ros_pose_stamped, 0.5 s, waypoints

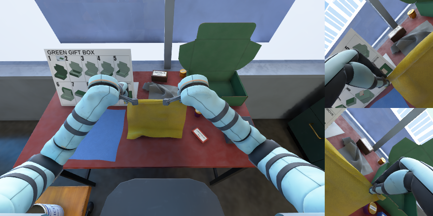R 461 -76 1005, 7 -1 -100, 100 0 7, 0, tips 13 34 106, 14 46 106, 5 38 53. L 461 146 1005, 7 0 -100, -100 -1 -7, 0, tips 13 -32 106, 16 -43 105, 5 -38 53. Base. Head 0 52. Camera 87 0 1464, 58 0 -81, 0 -100 0
right_pose: {position: {x: 0.4613, y: -0.0759, z: 1.0053}, orientation: {x: 0.705, y: 0.708, z: 0.023, w: 0.029}}
right_gripper: {position: 0.0000}
right_thumb: {thumb_x: 0.0126, thumb_y: 0.0337, thumb_z: 0.1060}
right_index: {index_x: 0.0136, index_y: 0.0457, index_z: 0.1061}
right_middle: {middle_x: 0.0053, middle_y: 0.0378, middle_z: 0.0530}
left_pose: {position: {x: 0.4606, y: 0.1457, z: 1.0054}, orientation: {x: -0.708, y: 0.705, z: -0.026, w: 0.024}}
left_gripper: {position: 0.0000}
left_thumb: {thumb_x: 0.0135, thumb_y: -0.0316, thumb_z: 0.1061}
left_index: {index_x: 0.0156, index_y: -0.0427, index_z: 0.1055}
left_middle: {middle_x: 0.0053, middle_y: -0.0378, middle_z: 0.0527}
base: {forward: 0.0000, left: 0.0000, turn_left: 0.000}
head: {pan: -0.002, tilt: 0.909}

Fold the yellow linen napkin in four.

right_pose: {position: {x: 0.5043, y: -0.0759, z: 0.9812}, orientation: {x: 0.705, y: 0.709, z: 0.018, w: 0.020}}
right_thumb: {thumb_x: 0.0136, thumb_y: 0.0514, thumb_z: 0.1000}
right_index: {index_x: 0.0166, index_y: 0.0300, index_z: 0.0995}
right_middle: {middle_x: 0.0053, middle_y: 0.0378, middle_z: 0.0529}
left_pose: {position: {x: 0.5032, y: 0.1453, z: 0.9814}, orientation: {x: -0.709, y: 0.705, z: -0.021, w: 0.016}}
left_thumb: {thumb_x: 0.0137, thumb_y: -0.0486, thumb_z: 0.1004}
left_index: {index_x: 0.0165, index_y: -0.0286, index_z: 0.0997}
left_middle: {middle_x: 0.0053, middle_y: -0.0378, middle_z: 0.0526}
base: {forward: -0.0002, left: -0.0002, turn_left: 0.000}
